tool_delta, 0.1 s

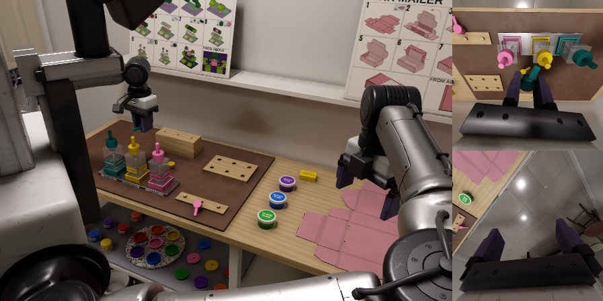R 261 401 528, 0 100 0, 50 0 -87, 94. L -254 503 1012, 0 100 -1, -81 0 59, 25. Base. Camera 728, 0 51 86, 100 -1 0

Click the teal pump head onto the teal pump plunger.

R500500500 L516564501500500480475 B500500500
